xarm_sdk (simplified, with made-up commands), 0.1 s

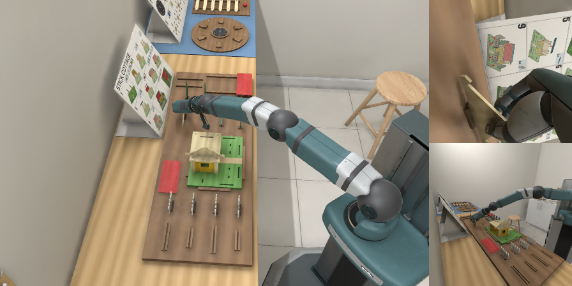R 214 -826 65, -40 -55 -73, 81 -59 0, 6, tips 15 36 124, 21 58 125, 4 57 125. Base. Camera 759 249 1258, -35 -54 -76, -84 54 1
arm.set_servo_cartesian([214.2, -826.3, 64.5, 179.6, 43.0, 53.7])
arm.set_gripper_position(55)
arm.move_thumb(15.2, 36.2, 124.5)
arm.move_index(21.5, 58.1, 125.1)
arm.move_middle(4.0, 56.7, 125.3)
base.move(0.0, 0.0, 0.0)

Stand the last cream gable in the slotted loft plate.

arm.set_servo_cartesian([214.3, -826.4, 64.5, 179.7, 43.0, 53.7])
arm.set_gripper_position(0)
arm.move_thumb(15.2, 41.3, 124.5)
arm.move_index(21.5, 54.0, 125.1)
arm.move_middle(3.9, 51.6, 125.3)
